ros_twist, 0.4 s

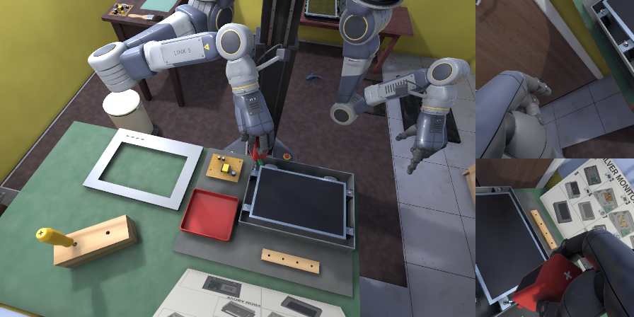R 402 -56 1079, 0 2 -100, 90 43 1, 35, tips 16 20 124, 24 70 125, 6 70 124, -10 43 56, -22 42 51. L 341 391 975, 0 0 -100, -100 0 0, 72, tips 15 12 123, 15 -106 123, 6 -44 74, -10 -40 66, -21 -39 60. Base. Camera 760 -86 1576, -52 -3 -86, -8 100 1

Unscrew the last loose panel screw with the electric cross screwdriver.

right_twist: {linear: {x: 0.001, y: 0.000, z: -0.001}, angular: {x: 0.00, y: 0.00, z: 0.00}}
right_gripper: {position: 0.021}
right_thumb: {thumb_x: 0.000, thumb_y: 0.000, thumb_z: 0.000}
right_index: {index_x: 0.000, index_y: 0.000, index_z: 0.000}
right_middle: {middle_x: 0.000, middle_y: 0.000, middle_z: 0.000}
right_ring: {ring_x: 0.000, ring_y: 0.000, ring_z: 0.000}
right_little: {little_x: 0.000, little_y: 0.000, little_z: 0.000}
left_twist: {linear: {x: 0.002, y: 0.000, z: -0.001}, angular: {x: 0.00, y: 0.00, z: 0.00}}
left_gripper: {position: 0.072}
left_thumb: {thumb_x: 0.000, thumb_y: 0.000, thumb_z: 0.000}
left_index: {index_x: 0.000, index_y: 0.000, index_z: 0.000}
left_middle: {middle_x: 0.000, middle_y: 0.000, middle_z: 0.000}
left_ring: {ring_x: 0.000, ring_y: 0.000, ring_z: 0.000}
left_little: {little_x: 0.000, little_y: 0.000, little_z: 0.000}
cmd_vel: {linear: {x: 0.000, y: 0.000}, angular: {z: 0.000}}
